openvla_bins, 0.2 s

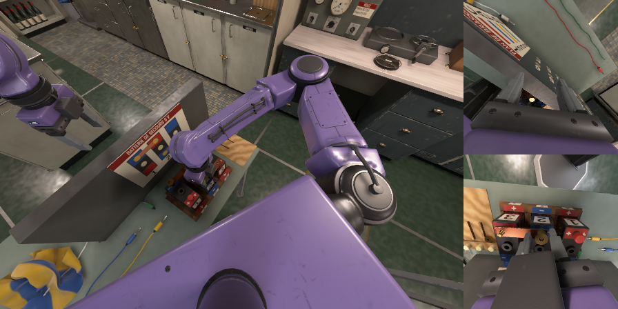R -96 82 548, 0 47 88, -30 84 -45, 36. L -384 -54 418, 0 47 88, 2 -88 47, 66. Base. Head -27 62. Camera 667, 0 -47 -88

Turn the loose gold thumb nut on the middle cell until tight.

128 128 128 126 87 53 98 128 128 128 128 128 128 179 128 128 128 128 128
